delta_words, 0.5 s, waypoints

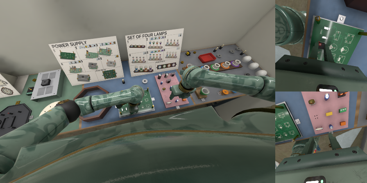R 233 517 226, 0 100 0, 98 0 20, 49. L -47 607 182, -17 98 -4, -21 0 98, 19. Base. Camera 628, 0 89 45, 100 0 0

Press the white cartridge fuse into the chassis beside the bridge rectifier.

R down 5 L up 6 tipaway 0 open 15 B500500500
